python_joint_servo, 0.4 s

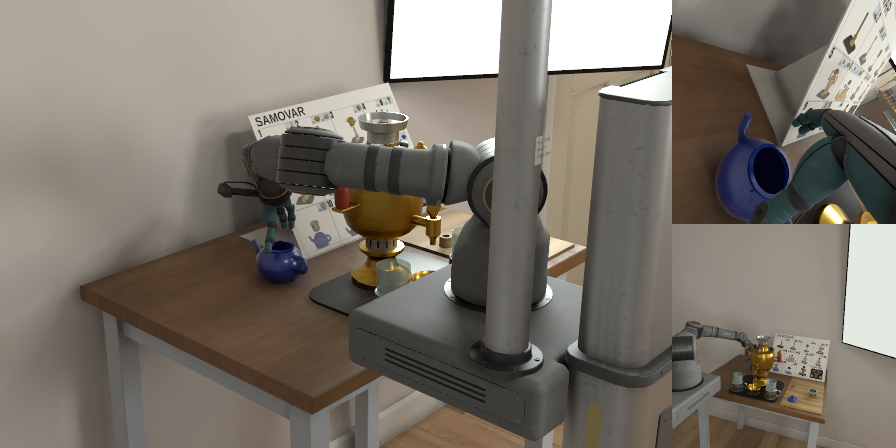R joints -40 84 -72 79 59 41 35, 606 -92 77, 0 -1 -100, 51 -86 1, 81, tips 13 -24 96, 18 103 95, 4 104 96. Torso joints 567. Base. Camera -633 1056 730, 65 -68 -35, -73 -69 -1
arm.servo_j([-0.704, 1.465, -1.257, 1.378, 1.026, 0.711, 0.616])
arm.gripper.move(0.081)
arm.move_thumb(0.013, -0.024, 0.096)
arm.move_index(0.018, 0.103, 0.095)
arm.move_middle(0.004, 0.104, 0.096)
torso.move(0.567)
base.move(0.000, 0.000, 0.000)

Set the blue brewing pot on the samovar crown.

arm.servo_j([-0.688, 1.508, -1.225, 1.352, 1.035, 0.677, 0.643])
arm.move_thumb(0.013, -0.023, 0.096)
arm.move_index(0.018, 0.100, 0.098)
arm.move_middle(0.004, 0.100, 0.099)
